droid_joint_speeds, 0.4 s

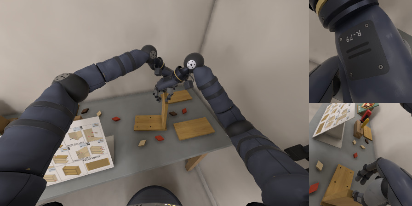R joints 55 19 -36 96 72 -95 -28, 517 -43 279, 2 -1 -100, 14 99 -1, 20, tips 15 29 124, 23 64 125, 6 64 126, -10 40 66, -21 39 60. L joints 87 10 -84 63 101 -61 -29, 601 -78 279, 2 1 -100, -20 98 1, 20, tips 14 -30 125, 24 -65 125, 6 -65 125, -10 -40 66, -21 -39 60. Torso joints 782. Base. Head 0 47. Camera 119 1 674, 69 0 -73, 0 -100 0

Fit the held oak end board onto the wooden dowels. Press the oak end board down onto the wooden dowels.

[0.01, 0.00, 0.00, 0.01, 0.00, -0.01, 0.01, 0.77, 0.000, 0.000, 0.000, 0.000, 0.000, 0.000, 0.000, 0.000, 0.000, 0.000, 0.000, 0.000, 0.000, 0.000, 0.000, 0.01, 0.00, 0.01, 0.00, 0.00, -0.01, 0.00, 0.74, 0.003, 0.001, -0.001, 0.000, 0.000, 0.000, 0.000, 0.000, 0.000, 0.000, 0.000, 0.000, 0.000, 0.000, 0.000, 0.000, 0.000, 0.000, 0.000, 0.00, 0.00]
